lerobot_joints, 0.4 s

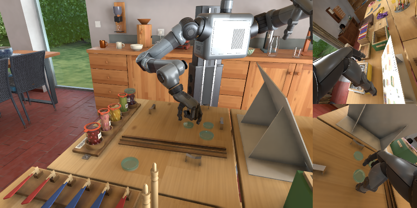R joints -18 52 8 123 72 -67 -31, 432 -349 35, 0 0 -100, 71 71 0, 42, tips 17 6 124, 27 85 125, 6 44 75, -13 40 67. L joints 102 41 -63 79 -108 89 -121, 588 -44 384, 0 0 -100, -100 0 0, 96, tips 17 13 122, 29 -106 123, 6 -107 125, -18 -107 121. Torso joints 660. Base. Camera 1136 -672 458, -88 22 -41, 25 97 0
{"right_j1.pos": -18.0, "right_j2.pos": 52.1, "right_j3.pos": 7.7, "right_j4.pos": 123.4, "right_j5.pos": 71.7, "right_j6.pos": -66.8, "right_j7.pos": -30.8, "right_grip.pos": 44, "right_thumb_x.pos": 17.2, "right_thumb_y.pos": 6.2, "right_thumb_z.pos": 123.7, "right_index_x.pos": 27.0, "right_index_y.pos": 85.2, "right_index_z.pos": 125.1, "right_middle_x.pos": 5.6, "right_middle_y.pos": 43.8, "right_middle_z.pos": 74.9, "right_ring_x.pos": -13.1, "right_ring_y.pos": 40.2, "right_ring_z.pos": 66.8, "left_j1.pos": 101.8, "left_j2.pos": 40.6, "left_j3.pos": -63.2, "left_j4.pos": 79.0, "left_j5.pos": -107.9, "left_j6.pos": 89.3, "left_j7.pos": -121.2, "left_grip.pos": 100, "left_thumb_x.pos": 16.8, "left_thumb_y.pos": 12.6, "left_thumb_z.pos": 122.0, "left_index_x.pos": 29.1, "left_index_y.pos": -106.0, "left_index_z.pos": 123.5, "left_middle_x.pos": 5.6, "left_middle_y.pos": -106.9, "left_middle_z.pos": 124.6, "left_ring_x.pos": -18.0, "left_ring_y.pos": -107.0, "left_ring_z.pos": 121.0, "t1.pos": 660.1, "forward.pos": 0.0, "left.pos": 0.0, "turn_left.pos": 0.0}

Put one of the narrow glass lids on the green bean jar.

{"right_j1.pos": -17.8, "right_j2.pos": 51.2, "right_j3.pos": 5.6, "right_j4.pos": 121.6, "right_j5.pos": 70.4, "right_j6.pos": -65.1, "right_j7.pos": -32.1, "right_grip.pos": 35, "right_thumb_x.pos": 17.2, "right_thumb_y.pos": 10.0, "right_thumb_z.pos": 123.7, "right_index_x.pos": 26.8, "right_index_y.pos": 77.3, "right_index_z.pos": 125.1, "right_middle_x.pos": 5.6, "right_middle_y.pos": 44.2, "right_middle_z.pos": 74.4, "right_ring_x.pos": -13.2, "right_ring_y.pos": 40.5, "right_ring_z.pos": 66.7, "left_j1.pos": 101.8, "left_j2.pos": 40.6, "left_j3.pos": -63.1, "left_j4.pos": 79.0, "left_j5.pos": -107.9, "left_j6.pos": 89.3, "left_j7.pos": -121.1, "left_grip.pos": 100, "left_thumb_x.pos": 16.8, "left_thumb_y.pos": 12.6, "left_thumb_z.pos": 122.0, "left_index_x.pos": 29.1, "left_index_y.pos": -106.0, "left_index_z.pos": 123.5, "left_middle_x.pos": 5.6, "left_middle_y.pos": -106.9, "left_middle_z.pos": 124.6, "left_ring_x.pos": -18.0, "left_ring_y.pos": -107.0, "left_ring_z.pos": 121.0, "t1.pos": 660.1, "forward.pos": 0.0, "left.pos": 0.0, "turn_left.pos": 0.0}
